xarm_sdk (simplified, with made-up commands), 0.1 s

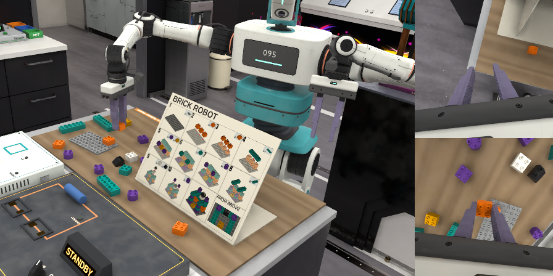R 450 -423 88, -1 1 -100, 100 4 -1, 31. L 387 281 228, 34 4 -94, 12 -99 0, 40. Base. Camera 1538 515 748, -79 -42 -44, -49 87 6
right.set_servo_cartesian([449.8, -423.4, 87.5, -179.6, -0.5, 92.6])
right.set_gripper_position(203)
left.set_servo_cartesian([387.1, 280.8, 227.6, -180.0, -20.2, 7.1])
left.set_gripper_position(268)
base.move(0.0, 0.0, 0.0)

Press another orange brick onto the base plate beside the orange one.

right.set_servo_cartesian([465.1, -472.9, 86.5, -180.2, 0.0, 86.1])
right.set_gripper_position(98)
left.set_servo_cartesian([387.0, 280.8, 227.5, -179.9, -20.2, 7.1])
